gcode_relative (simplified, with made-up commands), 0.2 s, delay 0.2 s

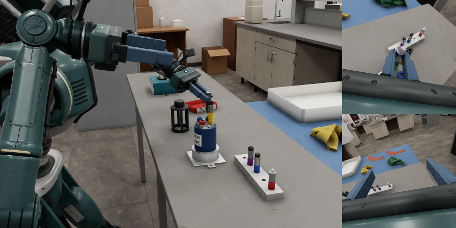R 347 -381 449, 98 4 -20, 3 -100 -3, 110. L 509 82 212, 66 -51 -54, -61 -79 0, 16. Base. Camera 316 -991 553, 6 94 -34, 100 -8 -4

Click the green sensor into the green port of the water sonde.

T2 G91 G1 X-0.4 Y-0.2 Z-5.0 A0.0 B0.0 C0.0 S0.3
